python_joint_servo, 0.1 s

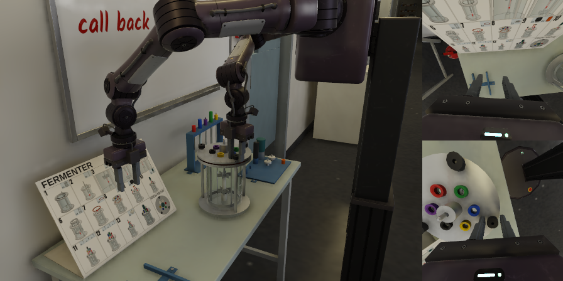R joints 76 6 -112 98 -69 -17 109, 325 32 234, 0 0 -100, -95 30 0, 33. L joints 88 43 -124 71 -55 9 -76, 537 350 239, 0 0 -100, -29 -96 0, 44. Torso joints 940. Base. Camera -51 1050 691, 39 -85 -34, -91 -41 -2
right.servo_j([1.323, 0.098, -1.947, 1.704, -1.200, -0.303, 1.902])
right.gripper.move(0.033)
left.servo_j([1.531, 0.757, -2.162, 1.236, -0.966, 0.161, -1.326])
left.gripper.move(0.044)
torso.move(0.940)
base.move(0.000, 0.000, 0.000)

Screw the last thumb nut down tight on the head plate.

right.servo_j([1.387, 0.067, -2.011, 1.715, -1.145, -0.249, 1.540])
left.servo_j([1.534, 0.758, -2.162, 1.239, -0.968, 0.161, -1.326])
torso.move(0.939)
